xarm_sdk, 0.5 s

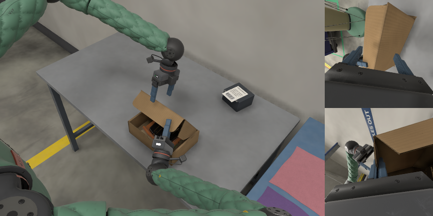R 685 -59 213, 78 46 42, 47 0 -88, 2. L 736 36 266, -27 1 -96, 96 -2 -27, 89. Base. Camera 139 -551 1052, 50 49 -72, 70 -71 1
right.set_servo_cartesian([685.3, -58.5, 213.2, -64.7, -12.5, -65.4])
right.set_gripper_position(19)
left.set_servo_cartesian([736.3, 36.0, 266.0, -164.0, -0.2, 89.0])
left.set_gripper_position(691)
base.move(0.0, 0.0, 0.0)

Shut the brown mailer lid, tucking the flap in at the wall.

right.set_servo_cartesian([696.6, -58.9, 215.9, -61.5, -14.4, -65.7])
right.set_gripper_position(27)
left.set_servo_cartesian([738.0, 33.6, 246.8, -163.6, 0.1, 89.5])
base.move(-0.2, 0.0, 0.0)
